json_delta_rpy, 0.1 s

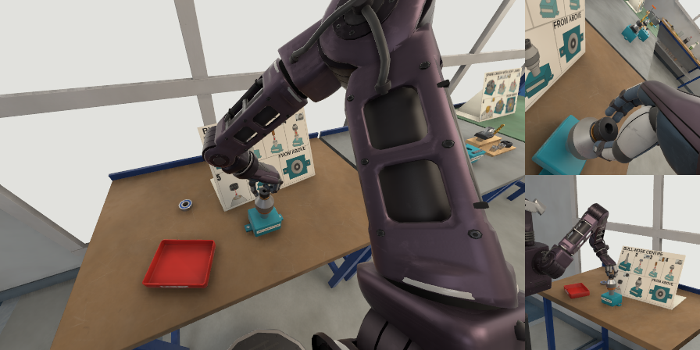R 438 -155 164, 0 0 -100, 1 -100 0, 34, tips 13 16 104, 20 63 105, 5 62 105, -8 33 55, -18 32 50. Base. Camera 129 -32 527, 69 -26 -67, -36 -93 0

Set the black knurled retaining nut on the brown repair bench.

{"arm": {"grip": 0.36, "thumb": {"thumb_x": 0.6, "thumb_y": 4.5, "thumb_z": -0.6}, "index": {"index_x": 0.0, "index_y": -4.0, "index_z": 0.0}, "middle": {"middle_x": 0.0, "middle_y": -3.9, "middle_z": 0.0}}}
